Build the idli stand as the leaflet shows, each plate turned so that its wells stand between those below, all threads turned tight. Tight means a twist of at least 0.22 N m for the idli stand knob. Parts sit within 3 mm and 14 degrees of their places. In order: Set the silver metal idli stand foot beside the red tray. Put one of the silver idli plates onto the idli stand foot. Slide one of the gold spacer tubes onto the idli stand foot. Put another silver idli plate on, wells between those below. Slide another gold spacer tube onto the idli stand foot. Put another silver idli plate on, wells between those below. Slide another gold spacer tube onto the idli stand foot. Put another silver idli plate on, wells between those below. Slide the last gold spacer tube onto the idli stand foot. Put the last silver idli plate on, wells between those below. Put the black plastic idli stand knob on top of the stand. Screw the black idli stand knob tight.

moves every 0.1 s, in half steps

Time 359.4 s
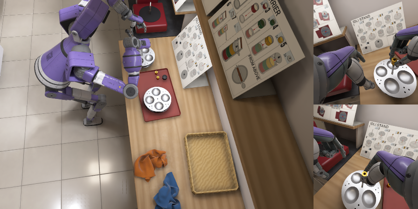C564 R498847528488590542596500527005t516532625i516560626m506544568r490541561e481847438 L490844553508596473404500473052t515499624i515408625m506456574r490460566e425812624

R501512498
R501508498
R500502500
hold
hold
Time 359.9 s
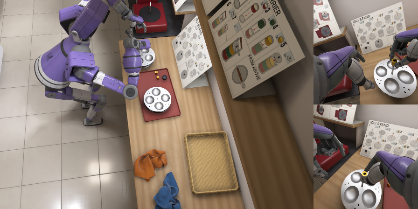C564 R498849528488590541596501527005t516532625i516560626m506544568r490541561e481848438 L490844553508596473404500473052t515499624i515408625m506456574r490460566e425812624

hold
R500520500
R500544500e487518481
R500564500e480530478
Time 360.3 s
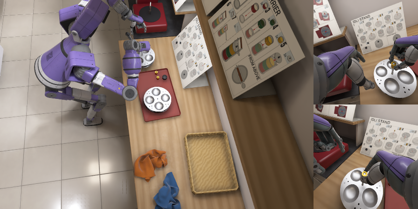C564 R498855528488590542596500527005t516532625i516560626m506544568r490541561e479850436 L490843553508596473404500473052t515499624i515408625m506456574r490460566e425812624

R498568499
R498568499
R500558500
R500542500t500504499i501496499
